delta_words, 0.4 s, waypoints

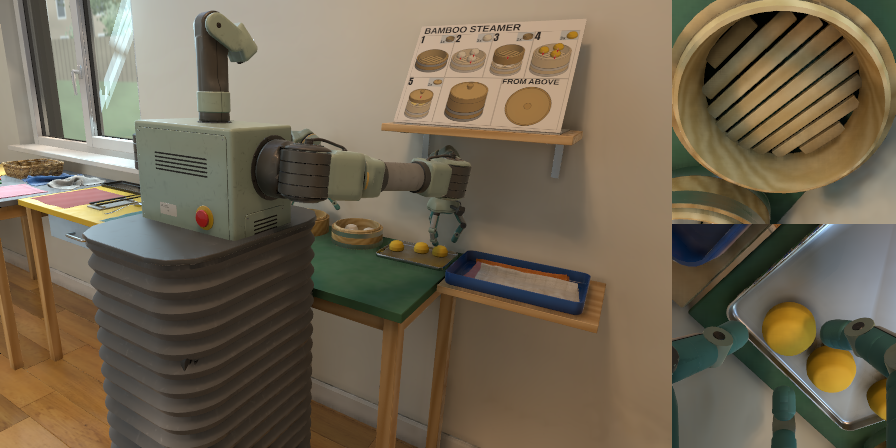R 335 422 1333, 7 99 8, -98 5 19, 56, tips 0 -36 147, 31 18 147, -31 18 147. L -92 411 1580, 0 100 0, -45 0 89, 142, tips 0 109 127, 94 -54 130, -94 -55 129. Base. Camera 484, 1 28 96, 100 -3 0

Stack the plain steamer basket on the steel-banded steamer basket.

R left 1 away 2 open 1t500500500i500500500m500500500 L left 1 down 1 away 1t500500500i501499499m499500499 B500500500
